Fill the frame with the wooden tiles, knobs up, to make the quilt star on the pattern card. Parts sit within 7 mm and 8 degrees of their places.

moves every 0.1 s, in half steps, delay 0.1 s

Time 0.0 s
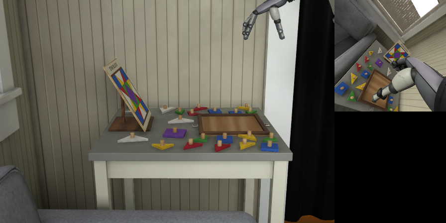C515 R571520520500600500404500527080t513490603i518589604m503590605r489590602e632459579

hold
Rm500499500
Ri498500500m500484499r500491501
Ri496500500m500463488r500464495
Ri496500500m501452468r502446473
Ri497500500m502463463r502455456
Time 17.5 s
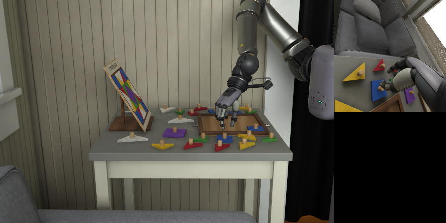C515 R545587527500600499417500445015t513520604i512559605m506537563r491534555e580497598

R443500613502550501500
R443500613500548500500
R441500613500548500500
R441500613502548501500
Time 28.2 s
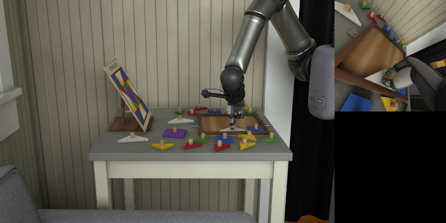C515 R556594548500600500537500593005t513526605i514550606m506538553r491536547e584492553

R500470500t500493500i499510500m500500502r500499502
R494464500500494500500t500495500i499509500m500499505r500499504
R488466498500486500500i499506500m500498506r500500505
R474472495501474498500m500499506r500499505
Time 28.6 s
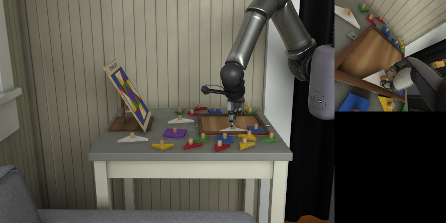C515 R555590548500600500535500594015t513520605i513558606m506538556r491535549e586490555

R466476494501464498500m499500505r500499504e503496510
R459484491501456498500r500499503e497500509
R454492492501450498500r500499502
R450498490501448498500i500499500m500500501
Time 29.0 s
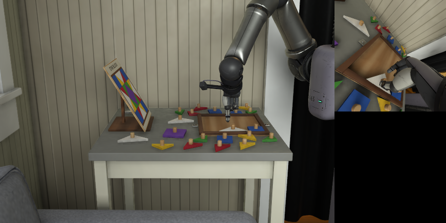C515 R550587547501600500519500598016t513519605i513560605m505537561r491534554e586489556

R450500490501448498500
R450500490501448498500
R450498490501448498500
R450498490501448498500e490504511
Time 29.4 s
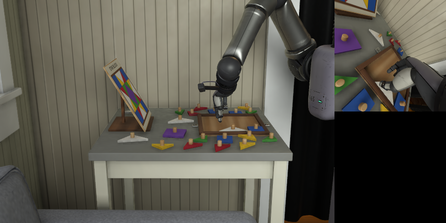C515 R541587545503600501486500599016t513519605i513559605m505537562r491533555e585490556

R450498490499448497500
R450498490501448498500
R452500491500448500500
R452500491500448500500
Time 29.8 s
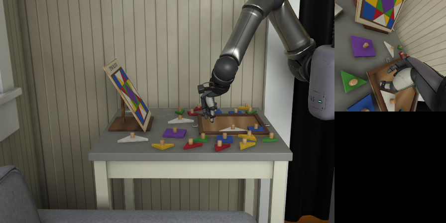C515 R534586544504600501461500592016t513519605i513559605m505537562r491533555e583491558

R452498491501450498500
R450498490501450498500e483506522
R450498490503448499500e483506523
R450500490502448501500
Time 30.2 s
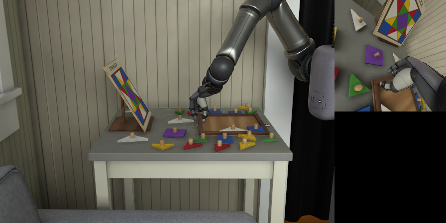C515 R526586543504600503436500577016t513519605i513559605m505537562r491533555e582492560

R452500491502448501500
R452498491502448501500
R452498491503448499500
R450498490503448499500
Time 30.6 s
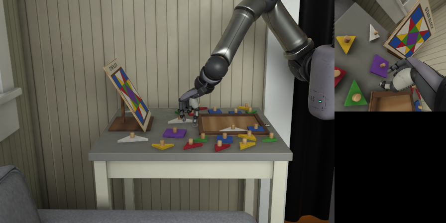C515 R517587542503600505416500555016t513519605i513559605m505537562r491533555e579493563

R451498488503448499500
R450498490500448500500e476516536
R452498491502448501500e475520540
R452500491502448501500
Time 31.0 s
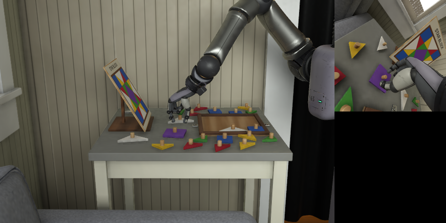C515 R509587540502600508404500528016t513519605i513559605m505537562r491533555e576495568

R452498491502448501500
R452498491502450501500
R450498490502450501500
R450498490502450501500
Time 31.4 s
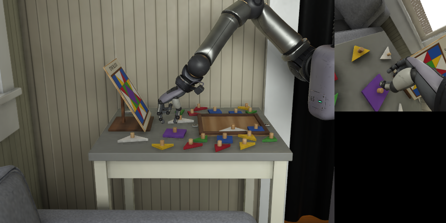C515 R500587539500600509400500495016t513519605i513559605m505537562r491533555e570500576

R447498489501452503500
R426498486501464503500
R404498482
R394500480
